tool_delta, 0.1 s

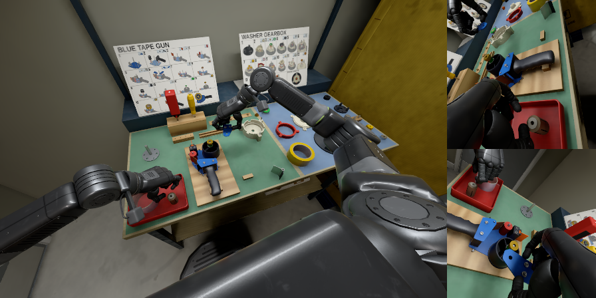R 16 421 434, -1 100 0, -100 -1 -6, 18, tips 17 23 106, 17 69 108, 6 45 64, -10 42 58, -22 41 52. L -184 496 210, 0 100 0, -67 0 -74, 11, tips 17 -28 106, 18 -64 107, 6 -44 74, -10 -41 66, -21 -39 59. Base. Head -22 51. Camera 577, 0 78 63, 100 0 0

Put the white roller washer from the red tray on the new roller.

R500500500500500500497t500501499i501495499m500500500r500499501l500500500 L500501503500500500501t500500501i500498501m500500500r500500501l500500500 B500500500
